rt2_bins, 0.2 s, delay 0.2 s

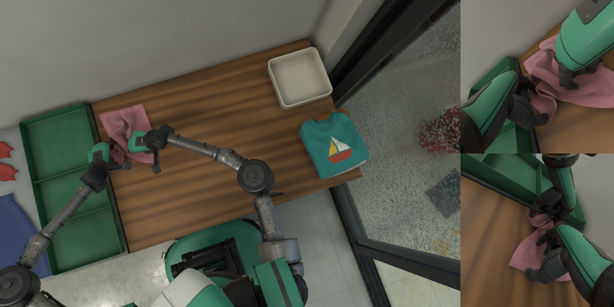R 593 84 18, 0 2 -100, 35 94 2, 36, tips 15 12 124, 15 82 125, 6 44 74, -10 41 66, -22 39 60. L 615 196 19, 3 -1 -100, -100 1 -3, 30, tips 15 -15 124, 15 -78 125, 6 -43 75, -10 -40 66, -21 -39 60. Base. Camera 301 -155 1164, 16 -5 -99, -32 -95 0

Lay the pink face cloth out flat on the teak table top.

0 128 129 132 113 133 123 163 128 128 128 128 128 128 128 128 128 128 128 128 128 128 128 128 128 128 128 128 128 176 128 128 128 129 127 129 128 128 128 128 128 128 128 128 128 128 128 128
